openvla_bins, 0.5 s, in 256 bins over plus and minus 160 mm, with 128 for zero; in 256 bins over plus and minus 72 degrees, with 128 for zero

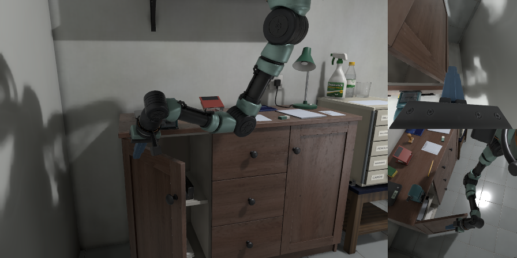R -184 83 869, -36 59 73, -89 2 -45, 0. Camera 637, -1 -97 -25

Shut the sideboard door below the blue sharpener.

171 151 139 127 144 121 0
